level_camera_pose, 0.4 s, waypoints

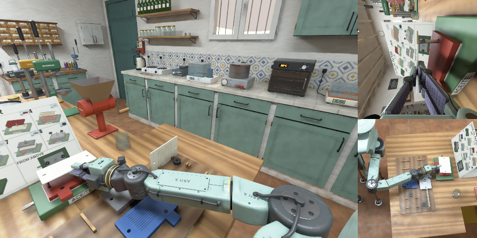R -337 385 437, -92 13 37, 10 99 -9, 2. Base. Camera 1368, 0 43 90, 100 0 0
R416596359408513537510599491002 B500500500

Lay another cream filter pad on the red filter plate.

R416599359408514537511599491000
